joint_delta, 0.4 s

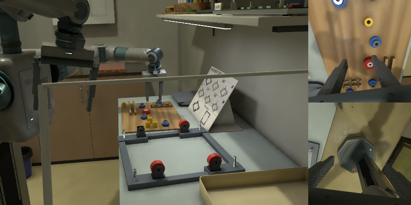R joints 158 42 -131 130 -35 80 -60, 334 -224 356, -21 0 -98, -85 -50 18, 128. L joints 96 86 -96 106 -101 99 -51, 440 646 127, -9 24 -97, -94 -35 0, 63. Torso joints 662. Base. Camera 710 -953 594, -16 94 -29, 99 16 -3

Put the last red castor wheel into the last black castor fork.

R499500500500499500500500 L419517445546292546540500 B500500500
